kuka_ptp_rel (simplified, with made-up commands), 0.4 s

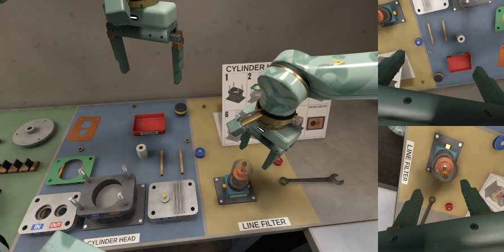R joints 114 16 -114 102 -99 81 -89, 423 -41 206, 0 0 -100, 57 82 0, 61. L joints 118 46 -90 106 156 -128 108, 423 214 381, 0 0 -100, 0 100 0, 110. Torso joints 387. Base. Head 19 47. Camera 125 27 584, 65 22 -73, 33 -95 0

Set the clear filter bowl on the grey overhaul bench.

R: PTP_REL {A1 -3.74, A2 -3.03, A3 -1.90, A4 -1.96, A5 -1.96, A6 -3.39, A7 -9.60}
R: GRIP(80.3)
L: PTP_REL {A1 -0.03, A2 -0.01, A3 0.00, A4 -0.06, A5 -0.02, A6 -0.01, A7 -0.04}
